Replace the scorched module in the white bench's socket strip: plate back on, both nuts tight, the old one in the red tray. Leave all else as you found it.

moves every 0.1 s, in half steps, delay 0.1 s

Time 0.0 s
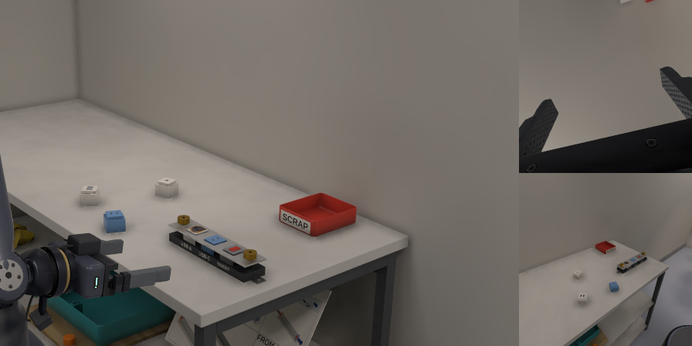C520 R456643540574518565434502575110e397556532

hold
B504504500
B514512500
B526522500
B532527500
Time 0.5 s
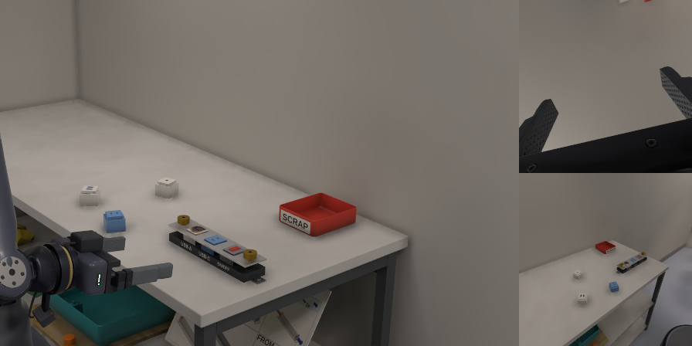C520 R457643542574517565434502575110e397556535

B531526501
B522518501
hold
hold
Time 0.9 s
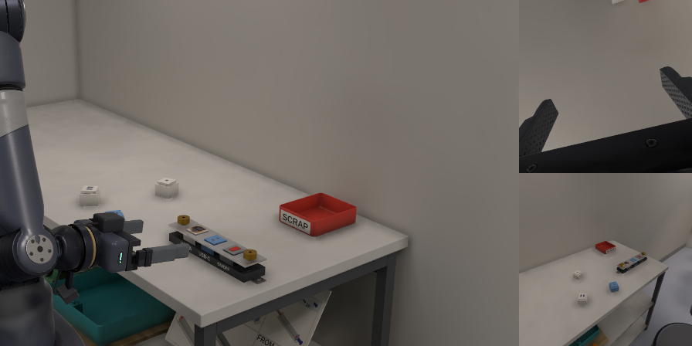C520 R462643560574518565434502575110e402556550

hold
hold
hold
R504504514496490503460
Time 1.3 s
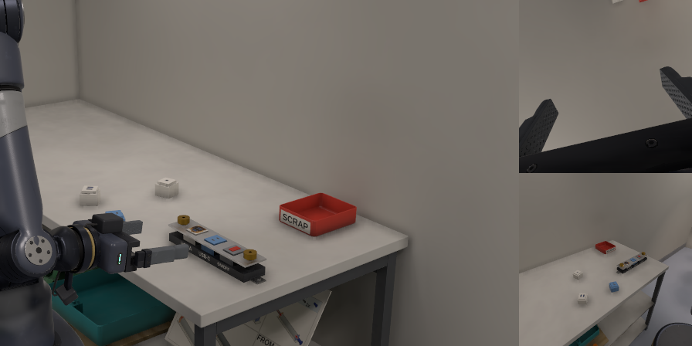C520 R461643559574518565434502575110e402556550

R509508530491476504460
R516516554481456505460
R519522572475440509460
R521526582468432508463
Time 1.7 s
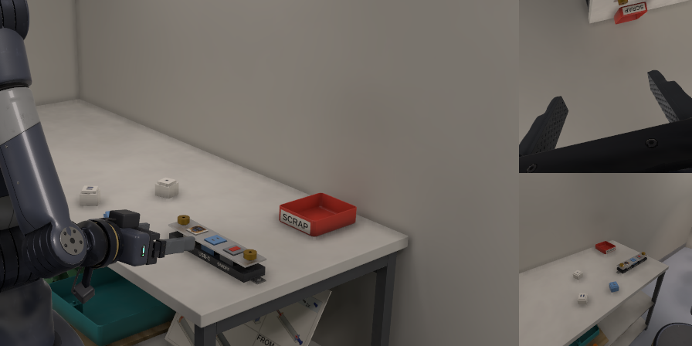C520 R464645568555527579417506556082e403556550

R521526582465430506500
R521528582462428502500
R521528578463428498500
R522528576463428493500
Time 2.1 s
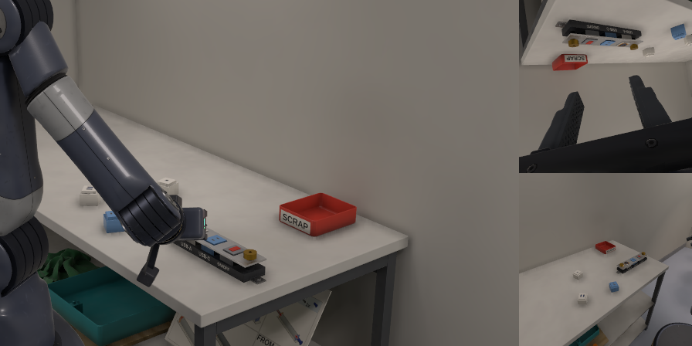C520 R468651586509551585401511503050e410557550

R525528571462430490500
R528528570462430486500
R529526568465432481500
R531526568465432476500
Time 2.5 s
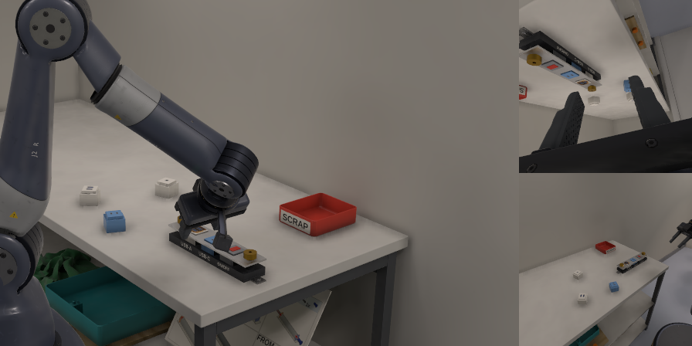C520 R474657601474574561415512449050e425559556

R532524566467434473500
R537524566470434467500
R538522567474434465500
R539522565477436462500
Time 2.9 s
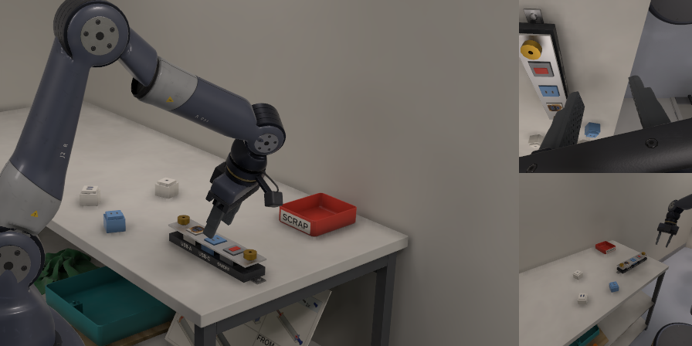C520 R481661614469591529449510415050e435564569

R541520566482438463500
R538516560487446465500
R533514552491454467500
R522508535495468477500
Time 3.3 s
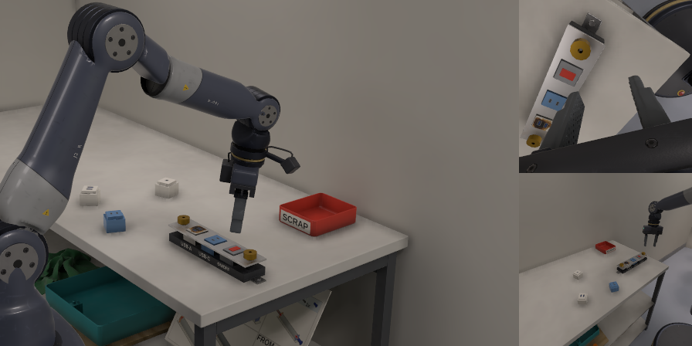C520 R491666630491600502499502400050e438569582

R513504521499480486500
R507500508
R503500499501498498500
hold
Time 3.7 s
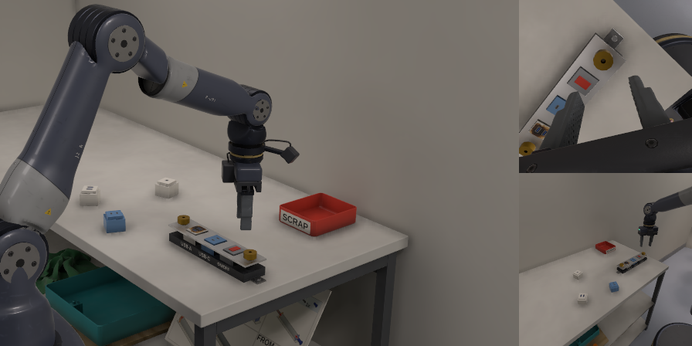C520 R494667635500600500512500401050e438571586

hold
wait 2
R497496496
R498496495
hold
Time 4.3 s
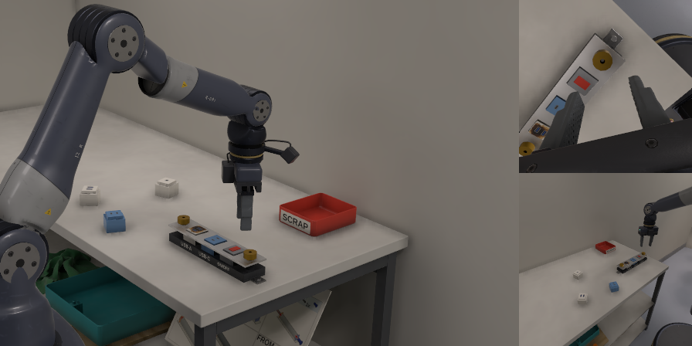C520 R493667634500600500512500401050e438571586

hold
hold
R503516499500508500488
R507534499501516498500
R513550501501522498500
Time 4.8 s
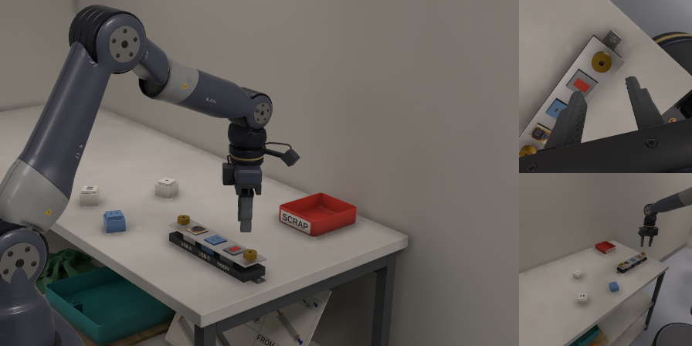C520 R494669634500600500508500400039e438571586

R513558501501526498500
R512552500500520500500
R505538498500510500500
R501528498
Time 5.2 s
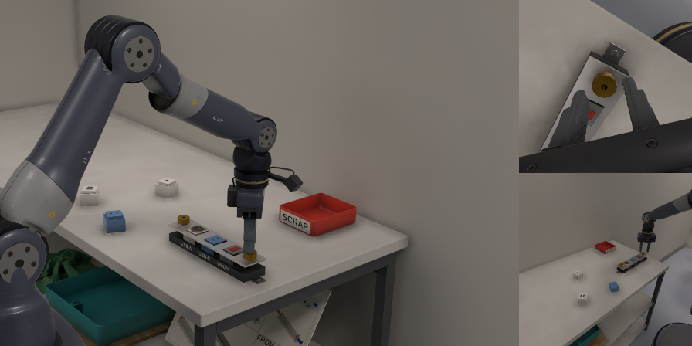C520 R497681635500600500492500400038e443575590

R498520499
R498512499
hold
hold
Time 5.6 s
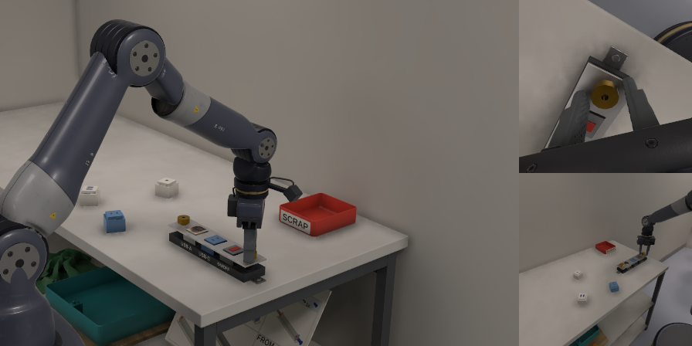C520 R497685635500600500492500400038e445577591

hold
hold
R501498498500502500500
R501496498500504500462
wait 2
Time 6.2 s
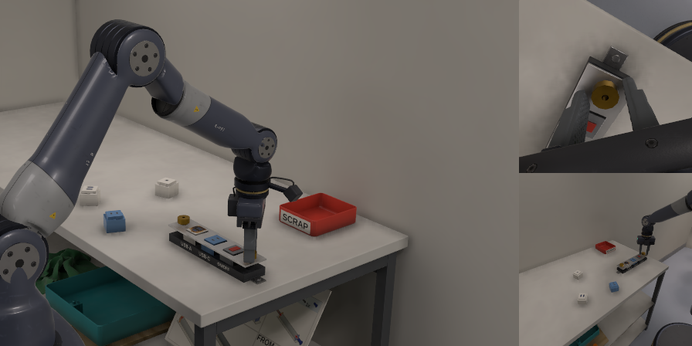C520 R497685635501600500491500400037e445577591

hold
R499500497500492500500
R499500497501454498500
R499500497501412498500
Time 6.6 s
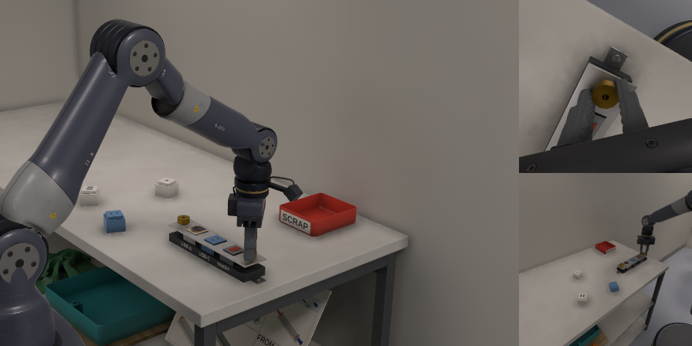C520 R497684635501600500492500400026e445577591

R499500497500394500500
R499500497500390500500
R499500497500390500500
R499500497502390501500
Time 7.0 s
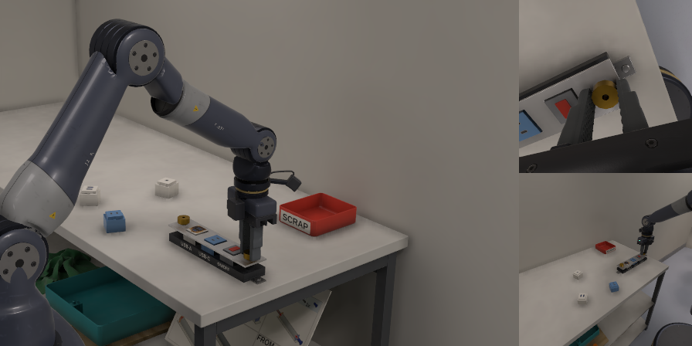C520 R497684635501600501560500420026e445577591

R499498497502390501500
R499498497500390500500
R499498497500390500500
R499500497500392500500
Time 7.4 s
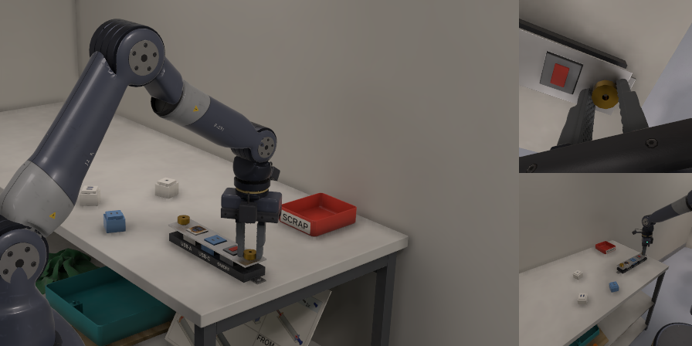C520 R497684635501600501600499491026e445577591

R499500497500392500500
R499498497500392500500
R499498497500392500500
R499498497502390501500
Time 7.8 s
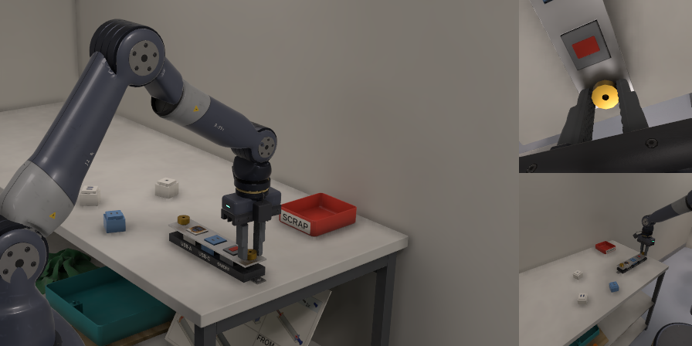C520 R497684635501600501575499566026e445577591

R499498497502392501500
R499500497500390500500
R499500497500392500500
R499498497500396500500
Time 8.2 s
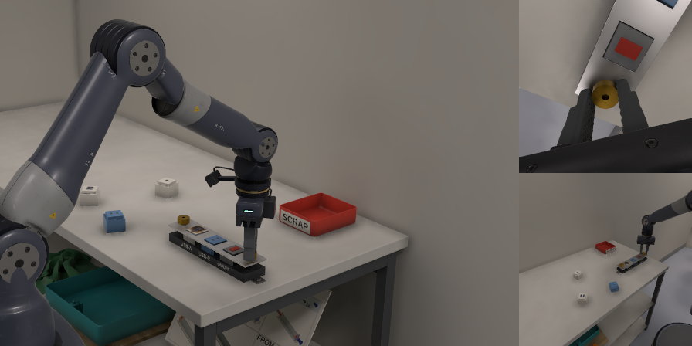C520 R497684635500600501503499600026e445577591

R499500497500436500500
R499500497500476500500
hold
hold
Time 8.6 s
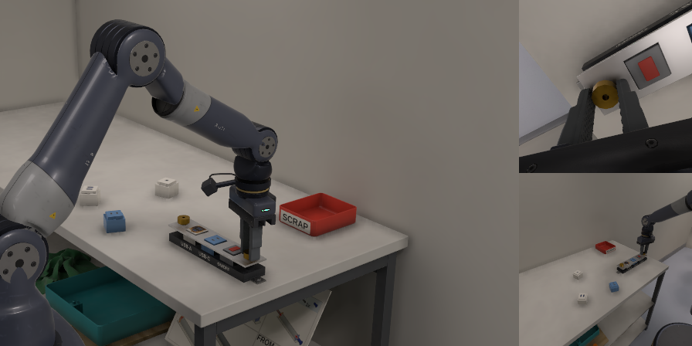C520 R497684635500600500455500589026e445577591

R499500497500548500510
R499500497500594500508
R500498500500610500500
R500498500500610500500
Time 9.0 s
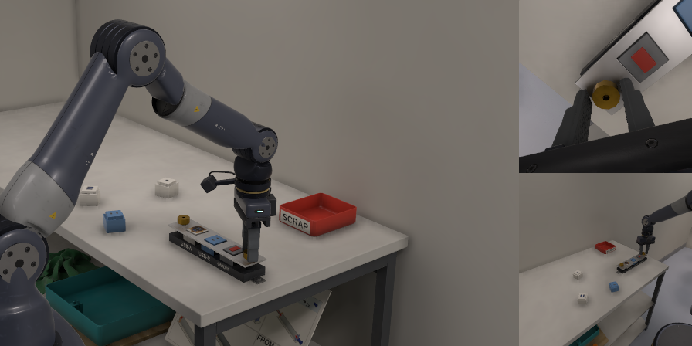C520 R497685635500600500487500599034e445577591

R498498499500612500500
R499498497500608500500
R501498498498610499500
R501498498498608499500
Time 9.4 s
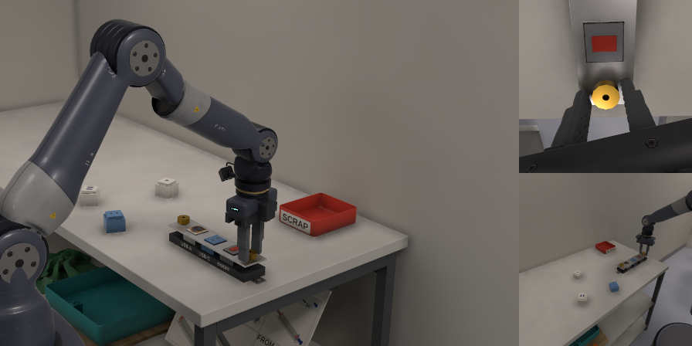C520 R497684635500600501565499576034e445577591

R498498499500608500500
R498498499500612500500
R498498499500612500500
R498500499500610500500
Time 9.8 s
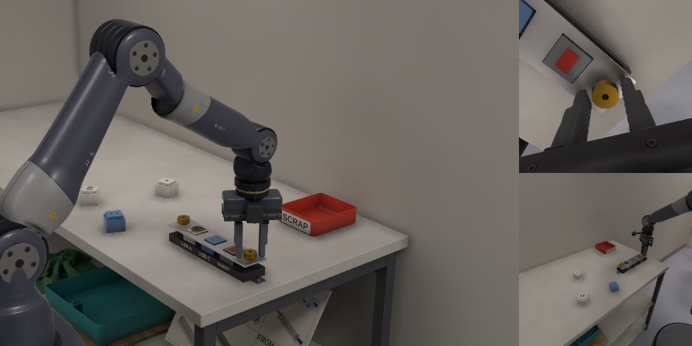C520 R497684635501600501599499514034e445577591

R499500497500610500500
R501498498500610500500
R501498498500608500500
R499498497500612500500
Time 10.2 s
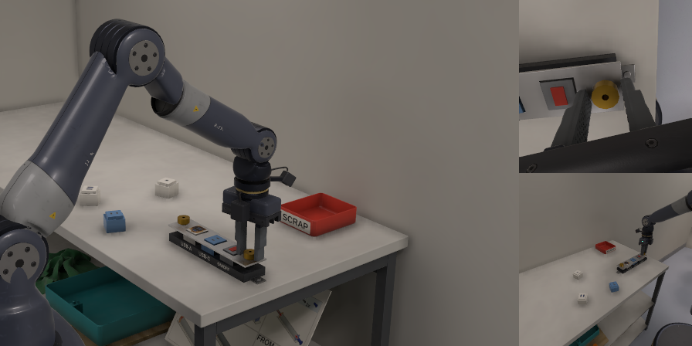C520 R497684635501600501570500429034e445577591

R498498499500612500500
R498498499500612500500
R499500497500610500500
R499500497500612500500
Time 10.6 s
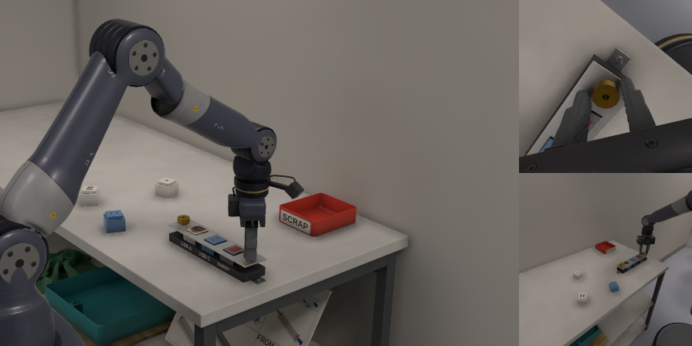C520 R497684635501600501505501400034e445577591

R499498497500608500500
R498498499500610500500
R500498500500608500500
R500498500500612500500
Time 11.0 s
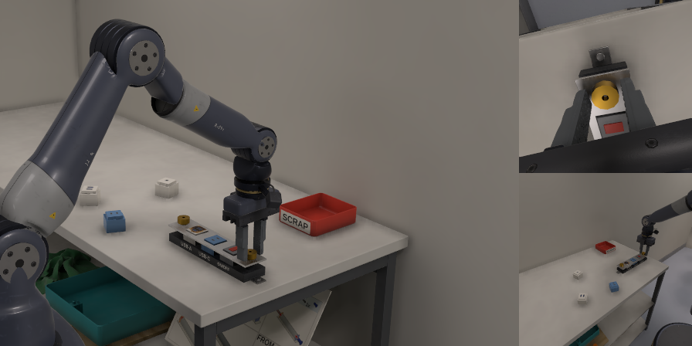C520 R497684635501600500422501437034e445577591

R499498497500610500500
R499498497500610500500
R499500497500610500500
R498500499500594500466
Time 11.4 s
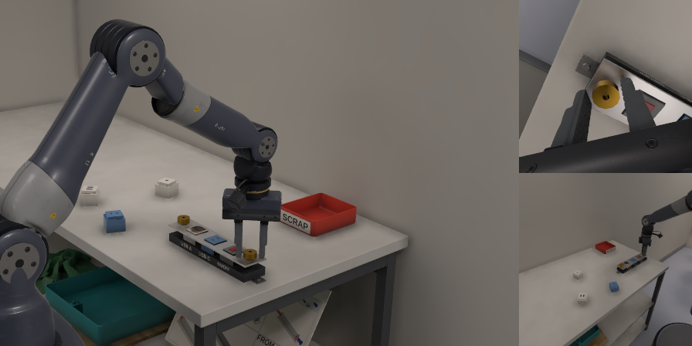C520 R497684635500600500401500516034e445577591

R498498499500518500500
R498498499500434500500
R499498497500396500500
R499498497500388500500
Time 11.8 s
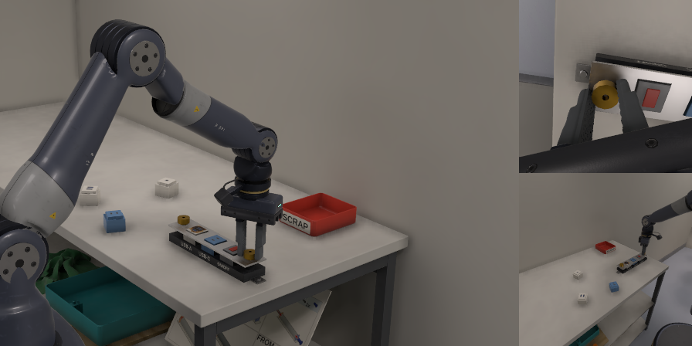C520 R497684635500600500405500531025e445577591

R499498497500390500500
R499498497500390500500
R499498497500390500500
R499498497500392500500
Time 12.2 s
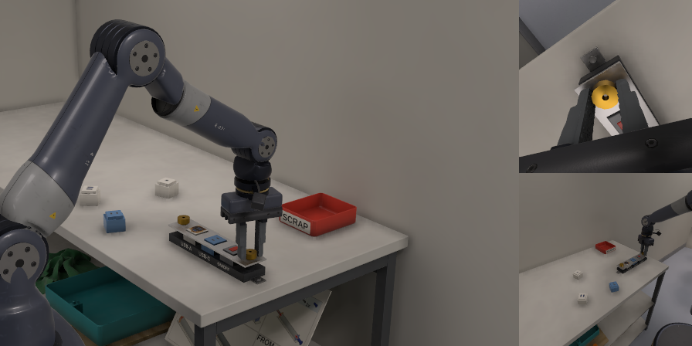C520 R497684635501600500414501450025e445577591

R499498497502388501500
R499498497502388501500
R501498498502392501500
R501498498500390500500
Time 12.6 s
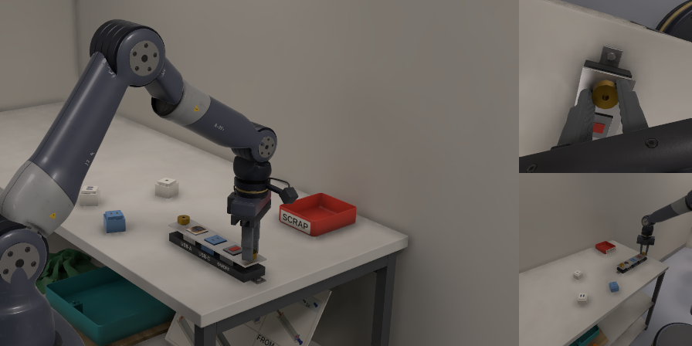C520 R497684635501600500469500405025e445577591

R501498498503392499500
R501498498503388499500
R501498498500390500500
R499498497500390500500
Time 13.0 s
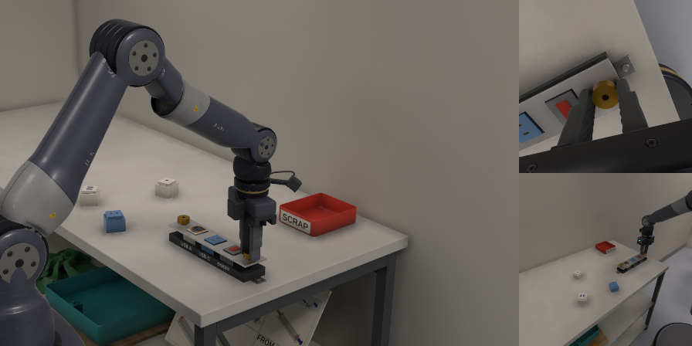C520 R497684635501600501558500418025e445577591

R499498497502390501500
R499498497502390501500
R499498497502388501500
R499498497500390500500
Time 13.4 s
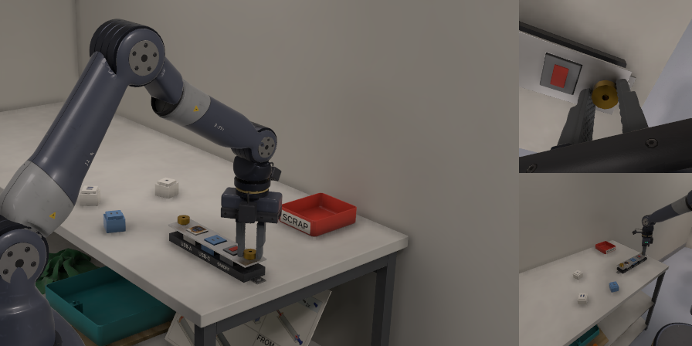C520 R497684635501600501599499488025e445577591

R499498497500388500500
R499498497500390500500
R499498497500390500500
R499498497500390500500
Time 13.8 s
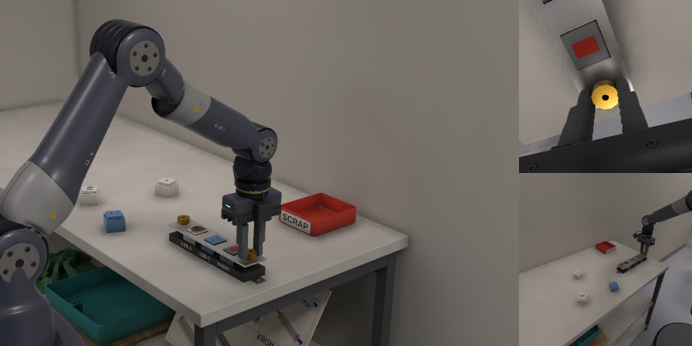C520 R497684635500600501576499566025e445577591

R499498497502388501500
R499498497502390501500
R499498497502392501500
R499498497503396499500
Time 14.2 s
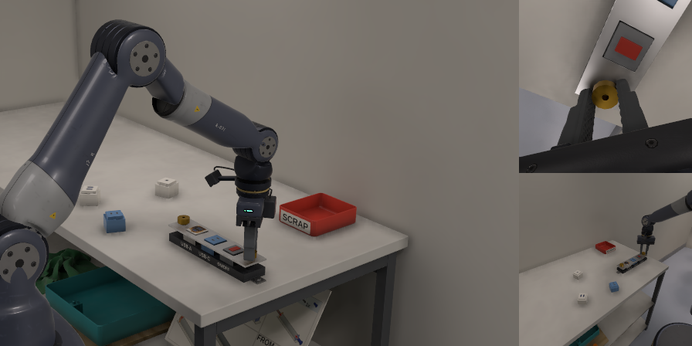C520 R497684635500600500503500600025e445577591

R499498497503436499500
R499498497500478500500
hold
hold
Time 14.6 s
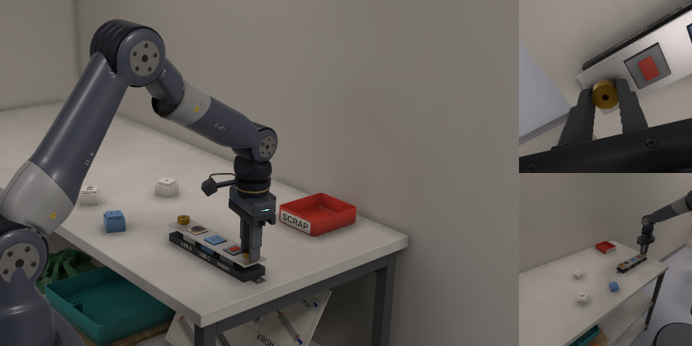C520 R497684635500600500455500589025e445577591

R499498497500546500510
R499498497500592500508
R499498497500608500500
R499498497500610500500
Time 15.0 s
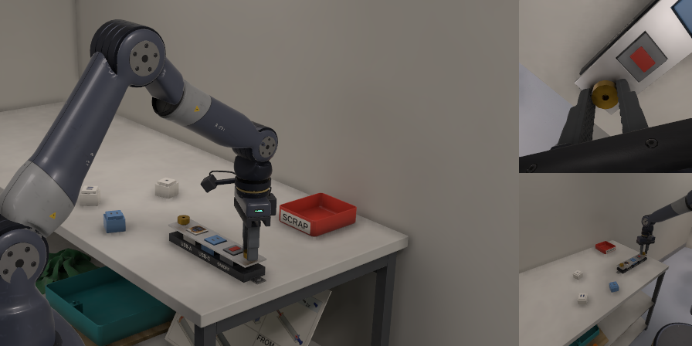C520 R497684635500600500477500597025e445577591

R499498497500612500500
R500498500500612500500
R500498500500610500500
R498498499498610499500
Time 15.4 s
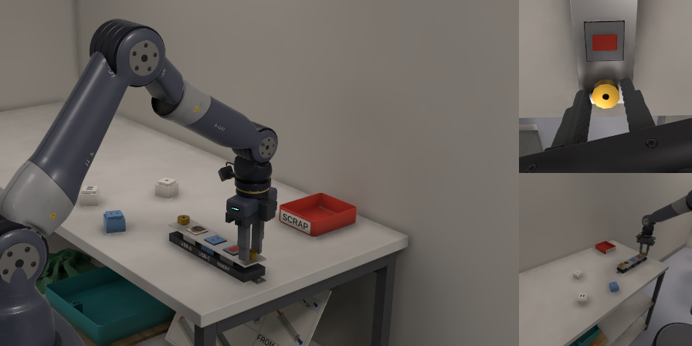C520 R497684635500600501556499583033e445577591

R498498499498610499500
R498498499500610500500
R499500497502610501500
R499500497500610500500
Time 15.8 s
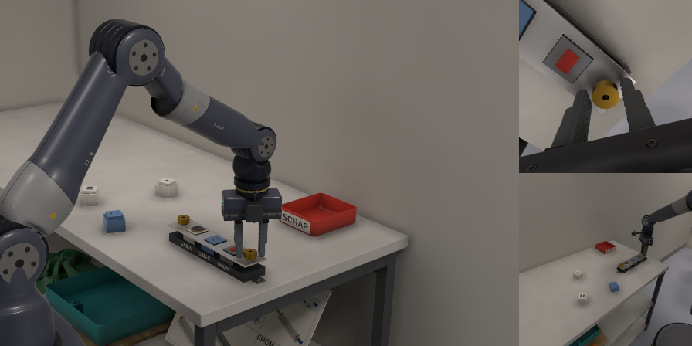C520 R497684635501600501599499514033e445577591

R501498498500612500500
R500498500500610500500
R499498497500608500500
R499498497500610500500
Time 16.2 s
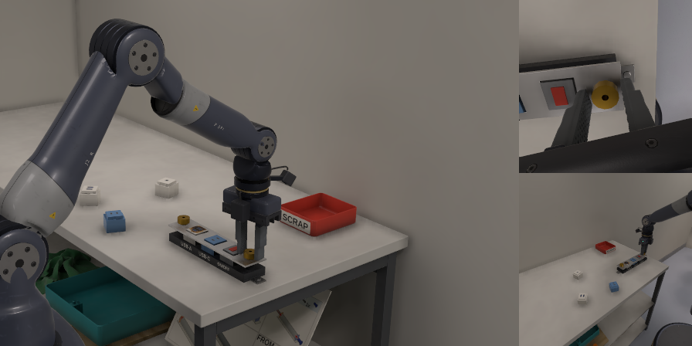C520 R497684635501600501570500428033e445577591

R499498497500608500500
R498500499500610500500
R498500499500610500500
R498498499500610500500
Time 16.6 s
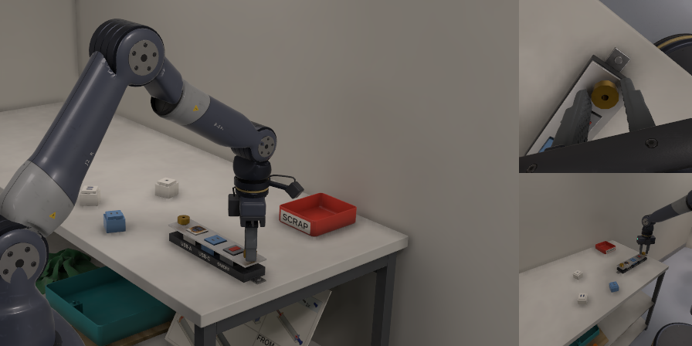C520 R497684635501600500494500400033e445577591

R499498497500612500500
R501498498500610500500
R501498498500608500500
R498498499500610500500
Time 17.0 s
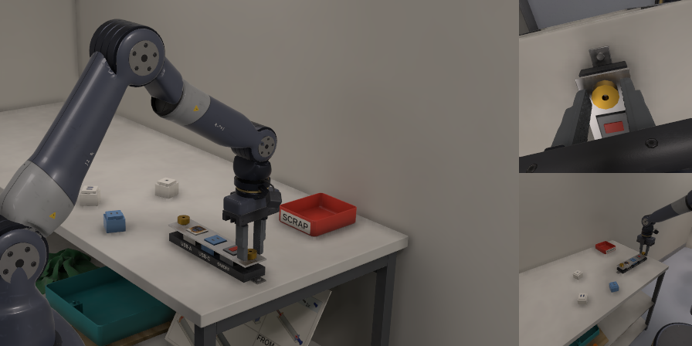C520 R497684635501600500422501437033e445577591

R498498499500612500500
R499498497500610500500
R499500497500608500500
R498500499500596500467
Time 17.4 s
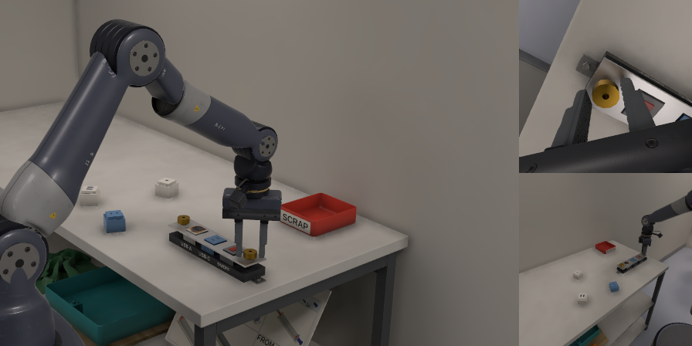C520 R497684635500600500401500515033e445577591

R498498499500520500500
R499498497500436500500
R499498497500396500500
R499498497500388500500
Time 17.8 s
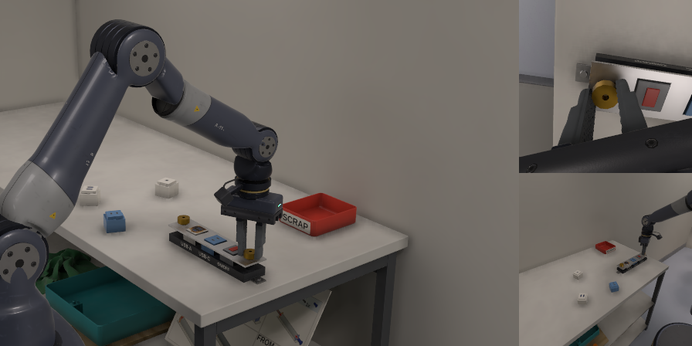C520 R497684635500600500405500532024e445577591

R499498497500390500500
R499498497500388500500
R499498497502388501500
R499498497502390501500
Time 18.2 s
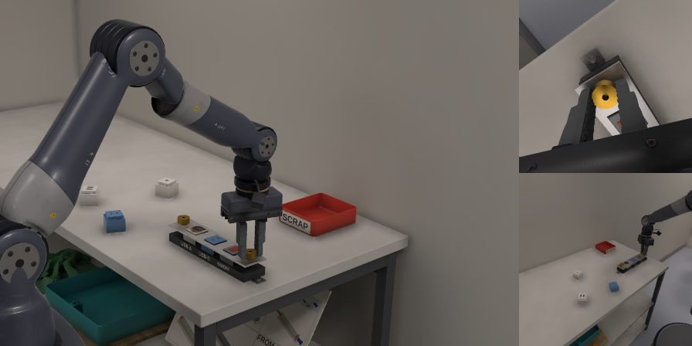C520 R497684635501600500413500450024e445577591

R499498497502390501500
R499498497500390500500
R501498498503392499500
R501498498502392501500
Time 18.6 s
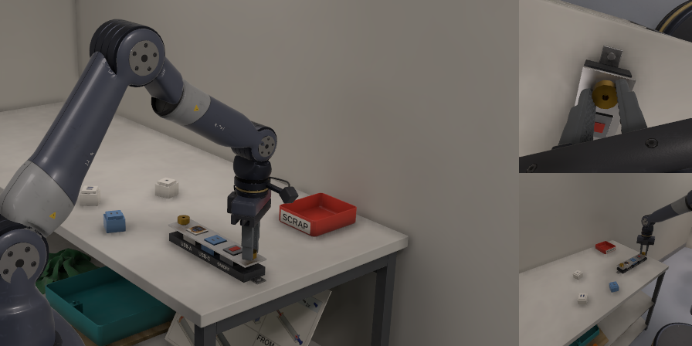C520 R497684635501600500479500402024e445577591

R501498498500390500500
R499498497500388500500
R499498497502390501500
R499498497502390501500
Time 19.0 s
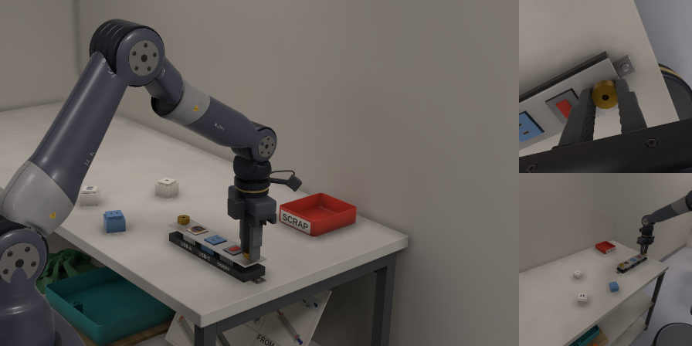C520 R497684635501600500558500418024e445577591

R499498497502390501500
R499498497502388501500
R499498497502390501500
R499498497502392501500
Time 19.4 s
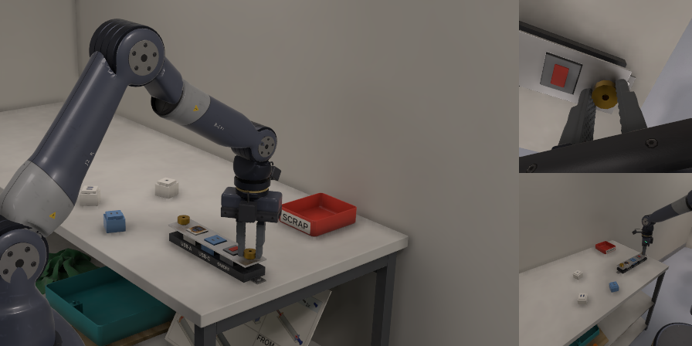C520 R497684635501600501599499489024e445577591

R499498497500390500500
R499498497500390500500
R499498497500390500500
R499498497500390500500
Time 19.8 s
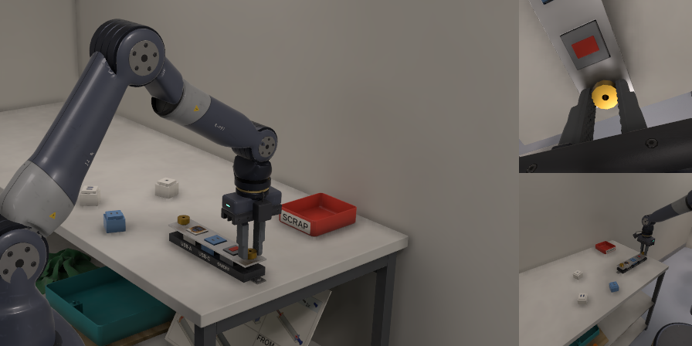C520 R497684635500600501582499557024e445577591

R499498497502390501500
R499498497502390501500
R499498497502392501500
R499498497502398501500
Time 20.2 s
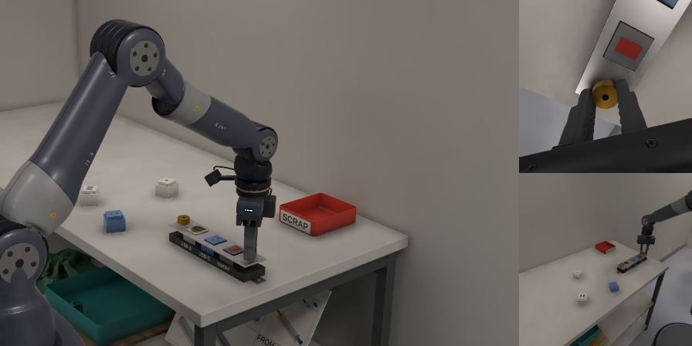C520 R497684635500600500502500600024e445577591

R499498497502436501500
R499498497500476500500
hold
hold
